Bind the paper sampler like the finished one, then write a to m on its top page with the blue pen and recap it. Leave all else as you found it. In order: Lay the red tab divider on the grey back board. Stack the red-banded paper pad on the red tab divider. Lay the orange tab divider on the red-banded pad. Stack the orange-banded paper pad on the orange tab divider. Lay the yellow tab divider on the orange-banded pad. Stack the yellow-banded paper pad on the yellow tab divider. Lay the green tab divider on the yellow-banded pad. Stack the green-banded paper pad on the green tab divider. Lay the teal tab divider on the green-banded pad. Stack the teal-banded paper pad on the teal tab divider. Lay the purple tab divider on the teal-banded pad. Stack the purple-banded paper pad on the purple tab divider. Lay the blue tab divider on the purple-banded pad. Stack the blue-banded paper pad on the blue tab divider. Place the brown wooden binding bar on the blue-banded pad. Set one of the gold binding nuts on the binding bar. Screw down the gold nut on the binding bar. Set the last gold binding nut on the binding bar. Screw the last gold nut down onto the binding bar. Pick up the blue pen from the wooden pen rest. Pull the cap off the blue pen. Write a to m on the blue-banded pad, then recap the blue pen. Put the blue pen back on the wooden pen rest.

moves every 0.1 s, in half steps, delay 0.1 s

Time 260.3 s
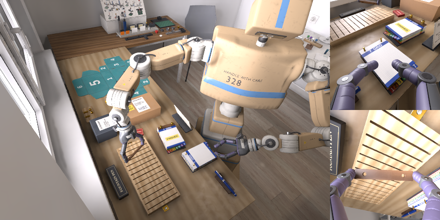C546 R482709377526595483561497579100t500440646i500556647e484627437 L580706381415550513515500599023t500520646i500480647e695669380

R591504506543562490500e525488456 Le499496496
R581498498545564498500e536480442
R575494494544566502500e544478436
R575494492543568505500e549484437
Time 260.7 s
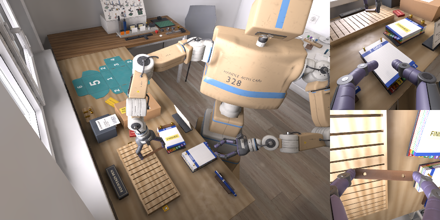C546 R503711378531595499588471537100t500440646i500556647e488625429 L580706381415550513515500599023t500520646i500480647e695668380

R574492490541570507500e556488439
R572496490540570508500e557494443
R574496490540570508500e562498441
R572496488537568504500e560504448
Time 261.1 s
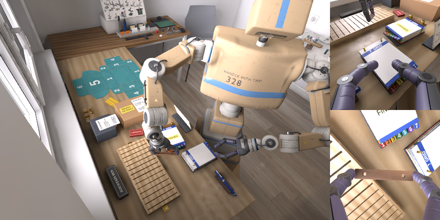C546 R519710376530594514594473479100t500440646i500556647e499622417 L580706381415550513515500599023t500520646i500480647e695668380

R575496487536570502500e559512457
R577500487538570502500e563516459
R573502488537564500500e561518464
R554510493527548499500e545524477
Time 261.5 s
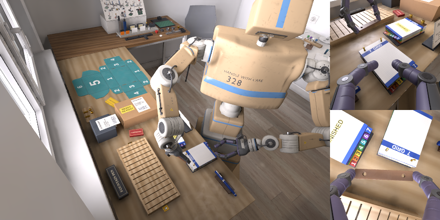C546 R535710373537590523570489429100t500440646i500556647e511623408 L580706381415550513515500599023t500520646i500480647e695668380

R529518498514526498500
R513512503506512498500
R505504505500504500500
hold
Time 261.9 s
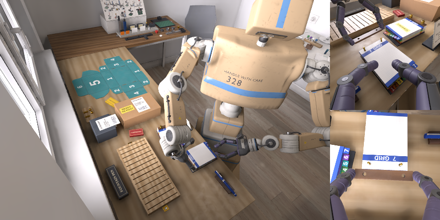C546 R543713372543586526551500414100t500440646i500556647e518628405 L580706381415550513515500599023t500520646i500480647e695668380

R501496504
hold
hold
R500498506
hold
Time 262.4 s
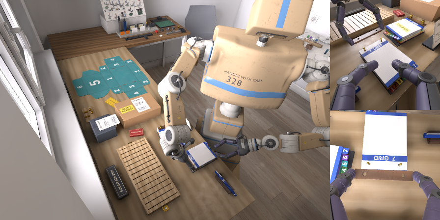C546 R543714372543587525550500414100t500440646i500556647e517628405 L580706381415550513515500599023t500520646i500480647e695668380

hold
R502498506
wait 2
R517502510
R531508514501498498500
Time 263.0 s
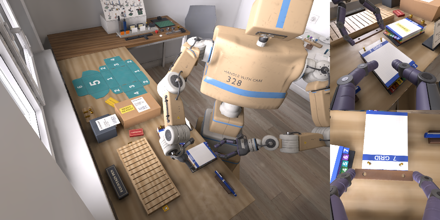C546 R543714372543587525550500414100t500440646i500556647e516628406 L580706381415550513515500599023t500520646i500480647e695668380

R529512515
R520510511
R511506509
hold
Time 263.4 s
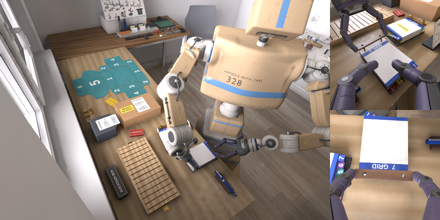C546 R548717374544586526551500414100t500440646i500556647e516630406 L580706381415550513515500599023t500520646i500480647e695668380

hold
hold
R501498504
R501502504
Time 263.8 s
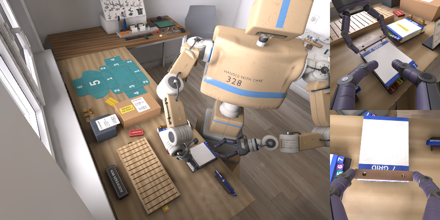C546 R548717374544586526551500414100t500439646i500556647e516630406 L580706381415550513515500599023t500520646i500480647e695668380

R501504504
R501506504
R501508504
R503508503
